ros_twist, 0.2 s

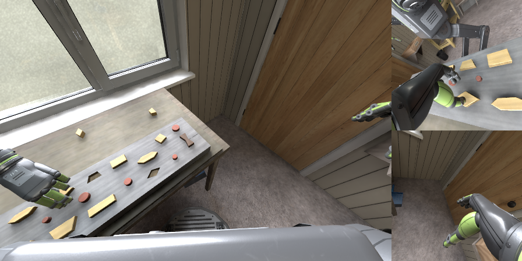R 278 -470 250, 1 0 -100, 99 -16 1, 96, tips 15 -12 123, 21 106 124, 4 106 125, -13 107 122, -28 104 102. L 202 403 86, -3 -5 -100, 47 88 -6, 43, tips 14 -16 126, 24 -74 126, 6 -74 126, -10 -40 65, -22 -39 59. Base. Head -2 51. Camera 94 -4 518, 63 -2 -78, -4 -100 0

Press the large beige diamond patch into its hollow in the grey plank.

right_twist: {linear: {x: 0.001, y: 0.003, z: 0.001}, angular: {x: 0.00, y: 0.00, z: 0.00}}
right_gripper: {position: 0.096}
right_thumb: {thumb_x: 0.000, thumb_y: 0.000, thumb_z: 0.000}
right_index: {index_x: 0.000, index_y: 0.000, index_z: 0.000}
right_middle: {middle_x: 0.000, middle_y: 0.000, middle_z: 0.000}
right_ring: {ring_x: 0.000, ring_y: 0.000, ring_z: 0.000}
right_little: {little_x: 0.000, little_y: 0.000, little_z: 0.000}
left_twist: {linear: {x: 0.026, y: 0.035, z: 0.047}, angular: {x: -0.02, y: 0.02, z: 0.00}}
left_gripper: {position: 0.044}
left_thumb: {thumb_x: 0.004, thumb_y: -0.016, thumb_z: -0.002}
left_index: {index_x: 0.000, index_y: 0.000, index_z: 0.000}
left_middle: {middle_x: 0.000, middle_y: 0.000, middle_z: 0.000}
left_ring: {ring_x: 0.000, ring_y: 0.000, ring_z: 0.000}
left_little: {little_x: 0.000, little_y: 0.000, little_z: 0.000}
cmd_vel: {linear: {x: 0.000, y: 0.000}, angular: {z: 0.00}}
head: {pan: 0.00, tilt: 0.00}
